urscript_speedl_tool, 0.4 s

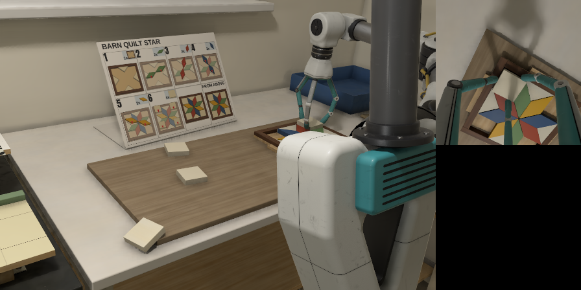R 322 483 1288, 1 100 5, 59 3 -81, 60, tips 0 -33 199, 33 19 199, -33 19 199. Base. Camera 1316, 3 41 91, 100 -7 0

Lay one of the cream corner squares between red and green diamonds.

speedl(in_tool([0.003, -0.004, 0.010, -0.12, -0.14, 0.00]), a=5)
rq_move(190)
set_thumb([0.000, 0.000, 0.000])
set_index([0.000, 0.000, 0.000])
set_middle([0.000, 0.000, 0.000])
set_base([0.000, 0.000, 0.000])
